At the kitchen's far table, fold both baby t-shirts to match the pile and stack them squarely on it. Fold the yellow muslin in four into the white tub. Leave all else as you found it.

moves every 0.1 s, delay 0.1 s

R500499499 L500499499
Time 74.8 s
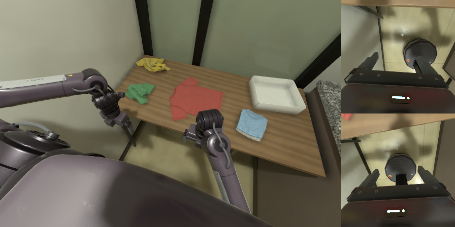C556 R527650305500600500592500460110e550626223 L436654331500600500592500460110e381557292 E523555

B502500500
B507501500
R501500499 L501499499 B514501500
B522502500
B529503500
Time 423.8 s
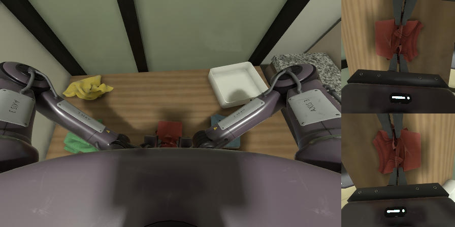C564 R506671288481584550507450586003e574575304 L484671289526585546494549413005e405574299 E500564

R499512488 L498512488502500500500e492530481
R499511490501500500500 L499510491502500500500e496524484
R500507494 L500506495e498514490
L500502498e499504496
hold
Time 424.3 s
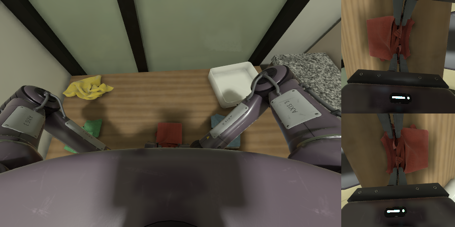C564 R506676284482583552506448585003e568578305 L483676285526584548494551414005e404584293 E500564

hold
hold
hold
R500499499501500500517 L500499499500500500514
hold
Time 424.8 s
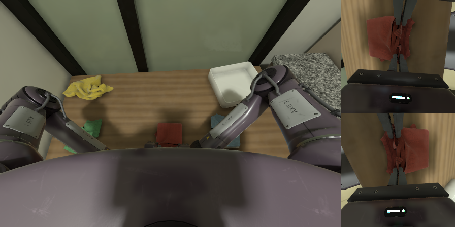C564 R506677284482583552506448585003e568578305 L483676285526584548494551414005e403584293 E500564

R501500499500500500500
hold
hold
hold
R500499500
hold
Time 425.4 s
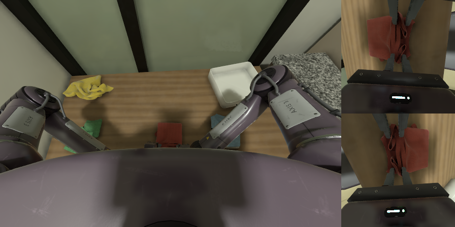C564 R506677284482583552506448585020e568578305 L483676285526584548494551414019e403584293 E500564

hold
hold
R500500494498500500500 L500500494498500500500
R500500489496500500500 L500500489496500500500e487504488
R499500487495500501500 L500500486495500501500e483507482
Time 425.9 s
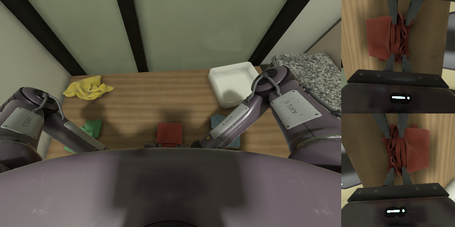C564 R506677282482585550506451587020e570579304 L483676283526585546494549413019e401585290 E500564

R499499487494500501500 L500500486494500501500e481506480
R499499488493500501500 L500500489494500500500e481503480
R500499491492500501518 L500500491493500500518e480502479
R500498494490500501500 L500499493491500500500
R500497496489500501500 L501497496489500501500
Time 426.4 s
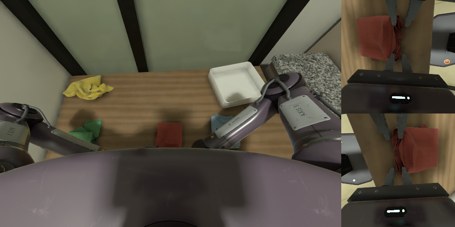C564 R505676277481590538507462592020e576581301 L483676278525590536494538408019e393587282 E500564

R500494499489500501500 L500494498489500501500
R500491500489499501500 L499492500489501501500
R501489502490500501500 L499490502489501501500
R501488504490500501500 L499489504489500501500
R500489506491500500500 L500489505491500501500
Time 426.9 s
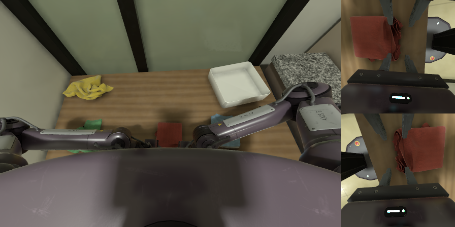C564 R505672277479596519507482598038e588582295 L483672278524596516493518402037e388590272 E500564

R501490505493500500500 L500490505493500502500
R500494503496500500500 L500493502496500501500
hold
hold
hold
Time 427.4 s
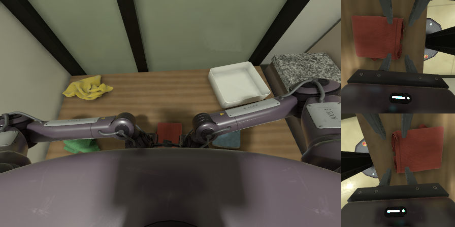C564 R505668279478597510507491599038e590579295 L483668280523597508494509401037e391591276 E500564

hold
R501500499
L501500500
L501500500
R500499499
hold
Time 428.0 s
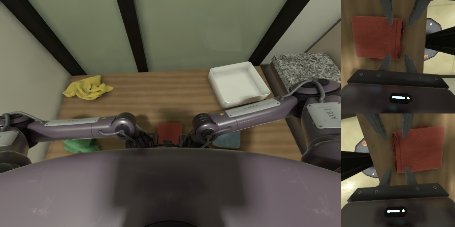C564 R506668279478597510507491599038e590579295 L483668280523597508493510401037e391591276 E500564

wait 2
R499506501502500500500 L500506500501501500503
R499512502503500500500 L501513501502501500500
R499516502503500500500 L500517501503500500500
R499517501503500500500e498504499 L500517500503500500500
R500516500e497503500 L500516500
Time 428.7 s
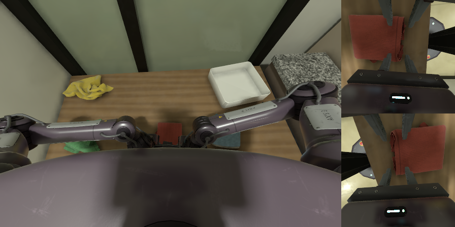C564 R505674280479597514507487599038e589582294 L483675281523597511493513401040e391592274 E500564

R500514500 L501514499
R500508499 L501508499
R500502499 L500502499
hold
hold
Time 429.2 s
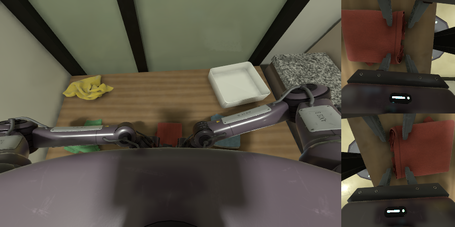C564 R505679280479597515507486599038e588583294 L483680281523597511493513401040e391593273 E500564

hold
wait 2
R500501499 L501501500
R500502500
R500503500
R500503499 L500501499
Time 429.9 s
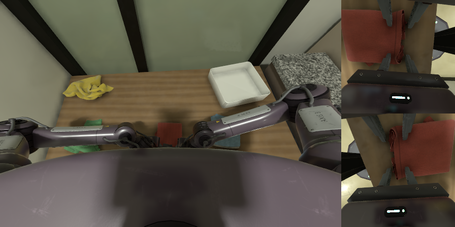C564 R505680281479597515507486599038e588583294 L483680281523597511493513401040e391593273 E500564

R500503499 L500502499
R500503500 L501502499
L501502499
L501502500
L500502500
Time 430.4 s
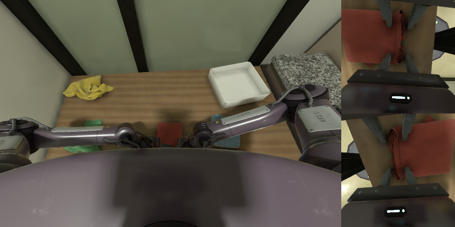C564 R505681281479597515507486599038e588584294 L483681282523597512493514401040e391594273 E500564

hold
L500502499
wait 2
R500502500500500500496 L500502500500500500495
hold
R500502500500500500490 L500502501500500500489
R500502501500500500490
R500502501500500500490 L500502501500500500492
R500502499499499500495
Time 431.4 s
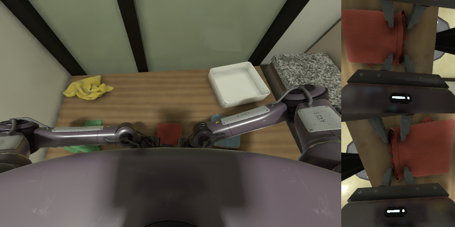C564 R505681282479596516508485599028e588584294 L484681282523596512493514401025e391594273 E500564

R500502500499499500490 L500502499499500500493
hold
R501503499499500500495 L499503499499500501495
L499503500
R501503499499500500494 L500502500499500500494
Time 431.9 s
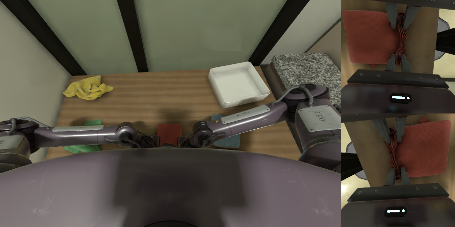C564 R505680282479596516507485599015e588583294 L484681283523597512493514401015e392594274 E500564

hold
R500503499499500500496 L499503499500500500497
L499503500
R501502499
R501502500 L499502500
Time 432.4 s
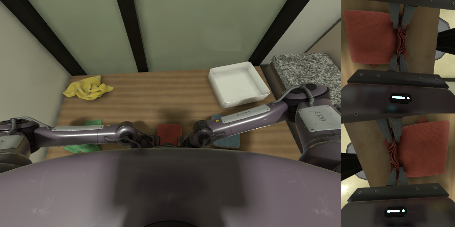C564 R504680283479596516508486599006e588583295 L484680283524596512493514401006e392594274 E500564

L499503501
R501503500 L499503501499500501490
L499502500
hold
hold
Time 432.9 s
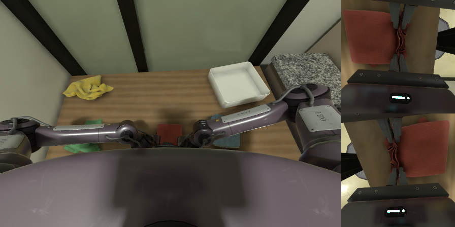C564 R505680283478596515507486599006e588583295 L484680284523597511492513401004e392594274 E500564

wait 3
R501501500500500500527 L499501501500500500529
R501500499 L498500501
R500499499499500500500 L498499501
R500498499 L498498500499499500500
R501498500499500500500 L499498500
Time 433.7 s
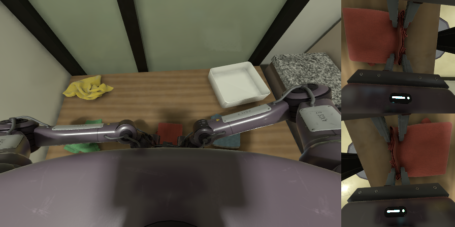C564 R505680282478597514507487599028e589583294 L483680284523597510493512401033e392593274 E500564

L499498500
R500499499499500500500 L500499499
R500500499 L500501499
R500502499 L500502499
R500503499 L500503499
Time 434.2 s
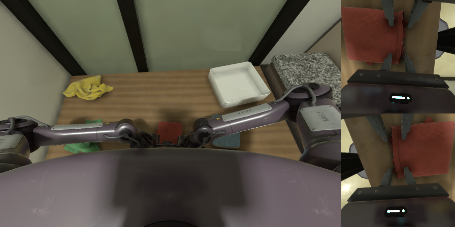C564 R505680282478597513507489599033e589583294 L483680284523597510493512401033e391593274 E500564

R500503499 L500503499
R500503499 L500503499
hold
R501502499 L500502499
hold
hold
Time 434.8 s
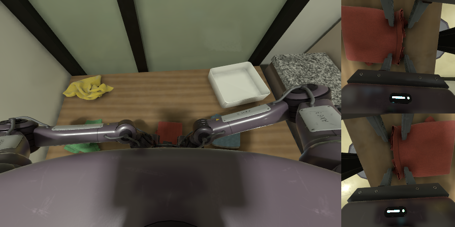C564 R505681283478597513507488599033e589583294 L483681284523597511493513401033e392593274 E500564

hold
hold
R500503499 L500501499499500500500
L500502499
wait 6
R500503500500499500494 L500502500500500500495
R501503501501499499500 L500502501501500500500
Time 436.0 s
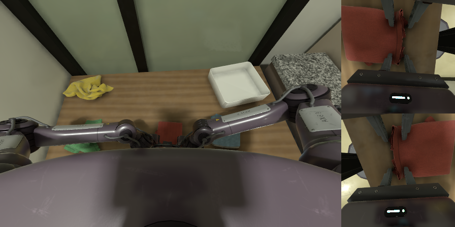C564 R504681283478597514507488599033e588583294 L483681284523597510493512401033e392593274 E500564

R501503502501500499490 L500502502501500500490
R500503503501500500500 L500501502502500500500
R501503501502500500494 L500501503503500500490
R501503501503500500500 L500502501502500500500
R500503500503500500495 L500502501503500499493
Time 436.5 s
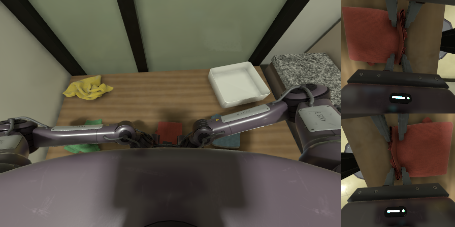C564 R505681284479596518507483598018e588583294 L483681285524596514493516402020e391593273 E500564

R501503502503500500500 L500502502504500499500
R501503501504500500496 L500502501505500500496
R501503502506500499500 L500502502506500500500
R501502501506500499496 L500503502506500500497
R501503502505500500500 L500502502505500500500
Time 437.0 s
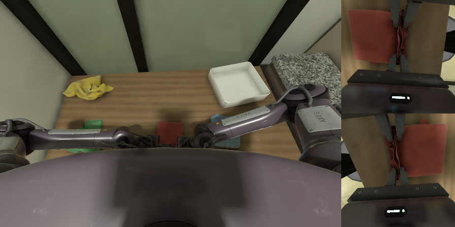C564 R505680285479595525507476597010e588584295 L483681287524594522493524403010e389592272 E500564

R500503501504500500500 L500502501503500500500
L500502501502500500500
hold
hold
hold
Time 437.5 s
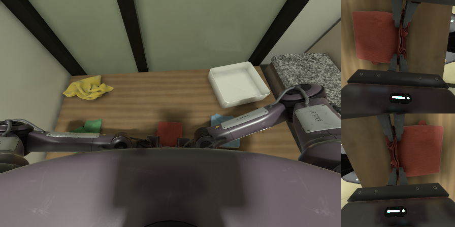C564 R505680286480593531507470595006e587584295 L483680287525593527493530405006e389592272 E500564

R501503501
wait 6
L500503501
R500504501
L499502500
R501503501
L500503500
hold
hold
hold
L499502500
hold
hold
hold
L500503501
hold
L499502500
hold
L500503500
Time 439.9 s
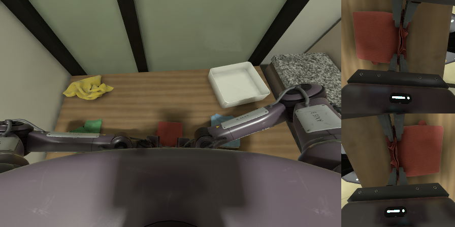C564 R505680286480593530507470595006e587583295 L483680287525593527493530405006e389592272 E500564

hold
hold
hold
hold
hold
hold
L499502500
hold
hold
L500503500
hold
hold
L499502500
hold
L500503500
hold
hold
hold
L499502500
hold
hold
L500503500
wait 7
R501502498500500500514 L499501498500500500514
R501500496 L498500496
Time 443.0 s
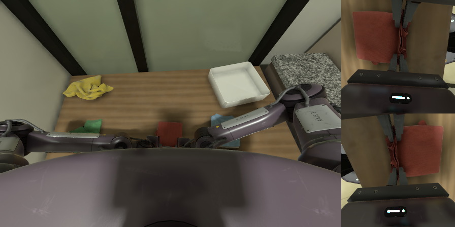C564 R505680286480593530507470595006e587584295 L483680287525593527493530405006e388592272 E500564

L499500496
hold
hold
hold
hold
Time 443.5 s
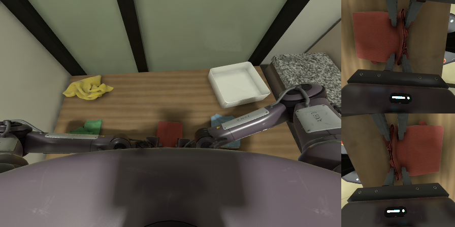C564 R505680285480593531507470595019e587583295 L483680286525593527493530405019e388591271 E500564

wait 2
R501501497498500500503 L500501498498500500503
R501500497497500500500 L500500498497500501500
R500499497496500500500 L501498498496500501500
R499497496496500500500 L501497497496500500500
R500497496496500500500 L501497497496500500500
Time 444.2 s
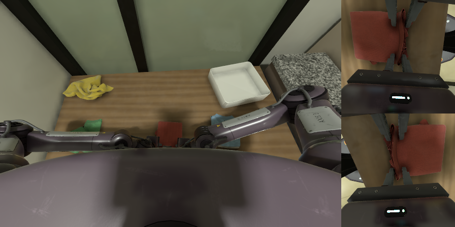C564 R505679284480595525507475597022e588584293 L483679285524594522493525403020e389592271 E500564

R500497495495500501500 L500497495495500501500
R500497489494500501500 L500497490495500501500
R500497484495500500512 L501498485495500501512
R500498486495500500500 L501498486495500501500
R500497492495500499500 L500496491495500501500
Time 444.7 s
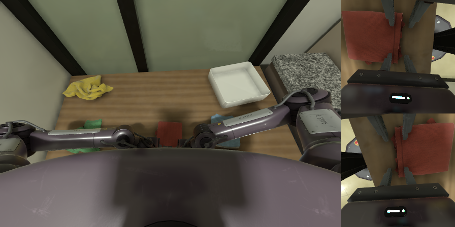C564 R505678278479596516507485599034e590585292 L483678280523596513493515401034e390594271 E500564

R500495499495500498500 L500495498495500502500
R500493504496500498500 L501494504496500502500
R500492508497500498500 L501492508497500502500
R500492510497501498500 L500491509497500503500
R500492511497501499500 L500492511497499503500
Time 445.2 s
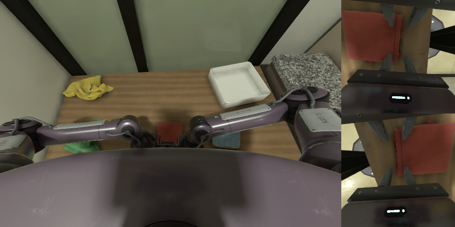C564 R505675280482598509507492599034e588585293 L483675282520598507493508401034e394595274 E500564

R500493511497500499500 L501493512498499502500
R500495507 L501495507499500501500
R499498502
hold
L500500498500500500500
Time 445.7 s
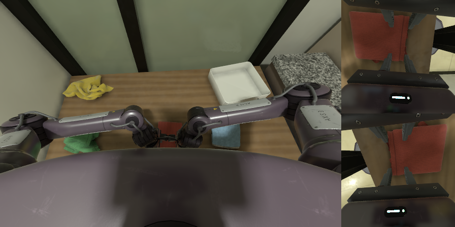C564 R505672284483598506507495600034e587583295 L484672286517598504493505400034e397595278 E500564

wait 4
R500500499
hold
hold
R502506503499500500500 L498506504499500500500
R504512506498500500500 L497512507498500500500
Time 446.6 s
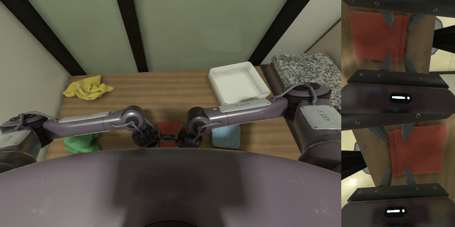C564 R504673285483598506507495600034e587583295 L484673286518598503493505400034e397595278 E500564

R504515504e502500499 L498515504
R502514501 L499515501499500500500
R500508500 L499509499
hold
R500500499
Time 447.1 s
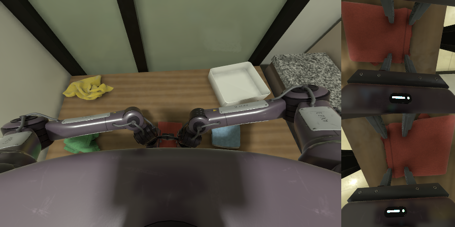C564 R506679286483599504507497600034e587584294 L482679288517598501493502400034e397596277 E500564

hold
hold
R500501499 L501501499
R500502499
R500503499
R500503499 L500501499
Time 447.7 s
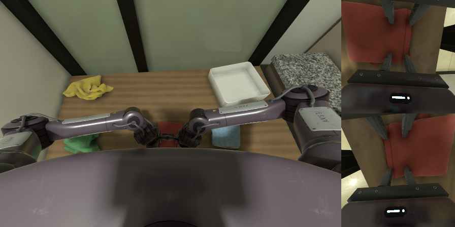C564 R506680286483598504507497600034e587584294 L483680288517598501493502400034e397596277 E500564

R500503499
L500501499
R500502499 L500501499
hold
L500501499
hold
hold
R500503499 L500501499
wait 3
R500502499500500500495 L500501499500500500494
hold
R500503499500500500494
